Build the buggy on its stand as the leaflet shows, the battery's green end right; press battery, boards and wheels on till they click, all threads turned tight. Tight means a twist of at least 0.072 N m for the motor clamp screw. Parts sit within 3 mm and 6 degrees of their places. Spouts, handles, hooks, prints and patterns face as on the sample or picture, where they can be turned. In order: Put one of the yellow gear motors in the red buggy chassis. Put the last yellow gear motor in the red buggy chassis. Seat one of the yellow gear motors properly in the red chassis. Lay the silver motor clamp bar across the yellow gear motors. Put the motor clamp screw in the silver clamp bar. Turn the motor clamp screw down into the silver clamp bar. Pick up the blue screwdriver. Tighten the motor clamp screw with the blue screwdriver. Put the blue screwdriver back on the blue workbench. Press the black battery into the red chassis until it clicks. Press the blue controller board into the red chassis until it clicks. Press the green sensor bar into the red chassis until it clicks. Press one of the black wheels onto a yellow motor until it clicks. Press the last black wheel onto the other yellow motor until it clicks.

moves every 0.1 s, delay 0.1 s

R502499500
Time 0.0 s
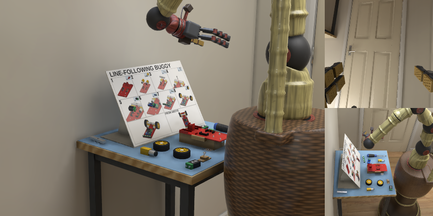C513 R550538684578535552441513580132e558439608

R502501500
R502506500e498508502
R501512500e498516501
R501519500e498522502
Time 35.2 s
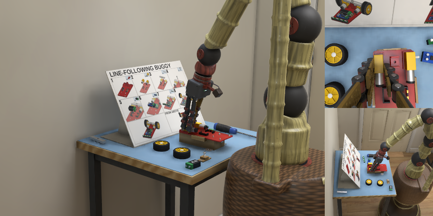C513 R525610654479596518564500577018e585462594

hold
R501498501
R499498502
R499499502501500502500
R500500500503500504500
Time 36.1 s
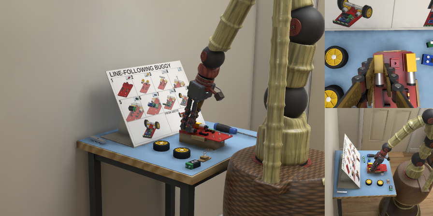C513 R525610655473594522564500577018e587463593

hold
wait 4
R501499500500500500510
R502499500500500500504
hold
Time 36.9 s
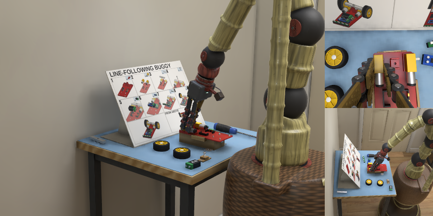C513 R525610655473594522564500576018e587463592

R501499500
hold
hold
hold
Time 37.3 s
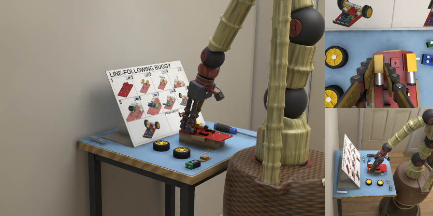C513 R525610655473594522564500577022e587463592

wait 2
R501496500
R501493500
R501487500
R500483499
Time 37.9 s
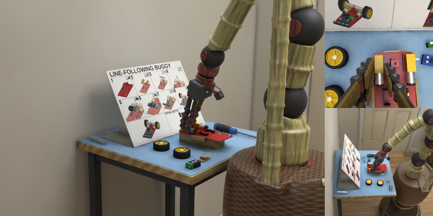C513 R525609655473594522564500576022e588463591

R493481497
R483483494499500500509
R469487490498500501500
R457492485497500502500
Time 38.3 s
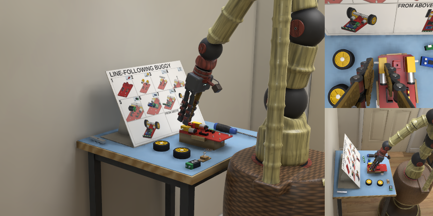C513 R521602653473594522565500576022e591461588

R448497481497500502500
R442499480497500502500
R441501479497500503500
R441501478496500503500
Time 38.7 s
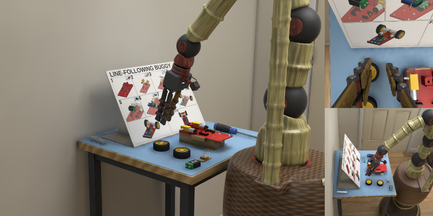C513 R500601646472594519565504576031e582462592

R441501477496499503500
R441501478496500504500
R443504479496501504500
R444506481496501503500
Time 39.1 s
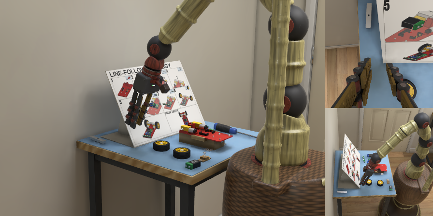C513 R477602638470594515565508576031e566465596

R448506490496501500500
R454505503497502496500
R463503522497502490500
R471501537497502485500
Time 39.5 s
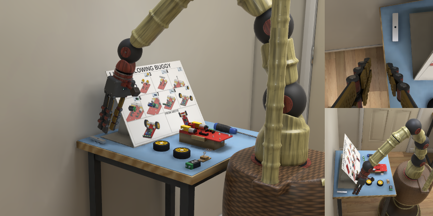C513 R453605631471595511567512574031e548472600

R478501546497502483500
R482502546498502483500
R488505537500502486500
R493508526500501490500
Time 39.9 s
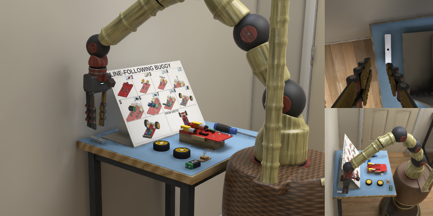C513 R439606650497600507571497571031e527486611

R498508514501500495500
R500506506
R502503501501500500500
hold
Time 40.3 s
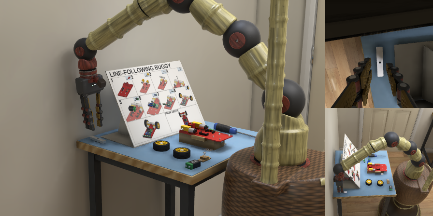C513 R437610657508599507571490570031e520494616

R501499500
hold
R501499500e494501503
R502501500
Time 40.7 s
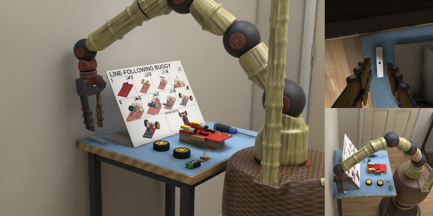C513 R437611657508599508571489570031e519494616

R503505500
R506513499
R505515500
R504515500
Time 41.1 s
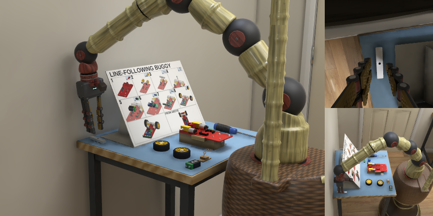C513 R438614657508599508571489570031e518494616

R504514500
R503511501
R503507501
hold
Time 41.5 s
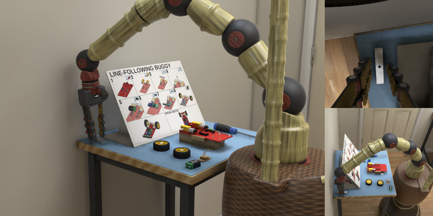C513 R439621657508599508571489570031e517496617

hold
R501498500500500501469
R501498500
hold
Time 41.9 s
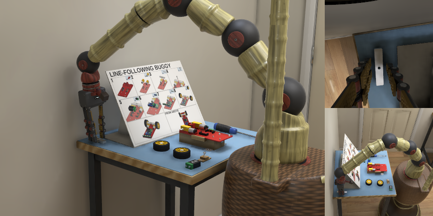C513 R439622658507599508571490570031e517497617

hold
hold
hold
hold
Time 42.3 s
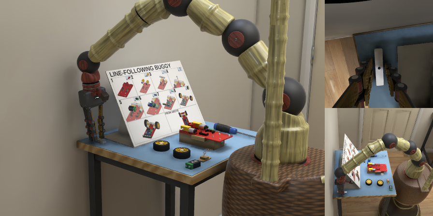C513 R439622658507599508571490570025e517496617

hold
hold
hold
hold
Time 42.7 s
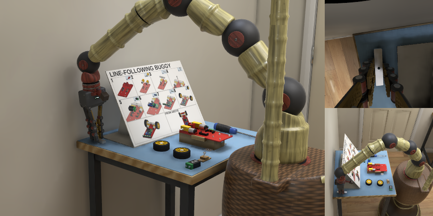C513 R439622658507599508571490570016e517496617

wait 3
R502498500
hold
hold
R501494499500501500500
R501490496500502501500
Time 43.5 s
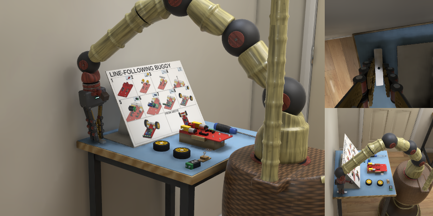C513 R439622658507599508571490570015e517496617

R500482488500506504500
R500477478500511508500
R499471465500517513500
R499469455499523517500
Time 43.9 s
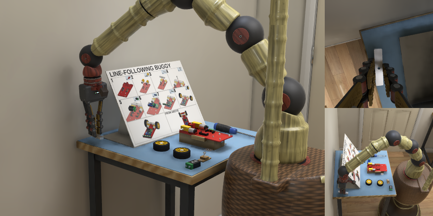C513 R439615651499600507580496560015e521491614

R498468449497526519500
R499469449495527520500
R507471459494526517500
R518474473494524514500
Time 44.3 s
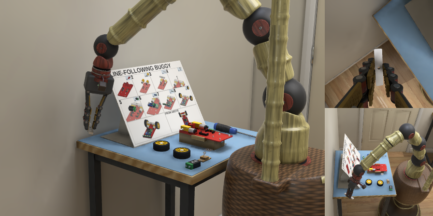C513 R438602629474596509594523526015e537476601

R532478493494522509500
R544482509494521504500
R552486520494520501500
R557490525494518498500
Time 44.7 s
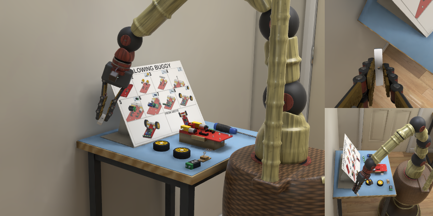C513 R450594627465593510594535496015e556467596

R559494527494516495500
R559498528494514492500
R559502528493512490500
R559504528493512489500
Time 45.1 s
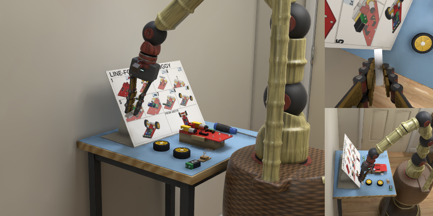C513 R474591638472596509591529470015e570463596

R559506528493511488500
R559506528494511488500
R560505528494511488500
R559505527494511488500
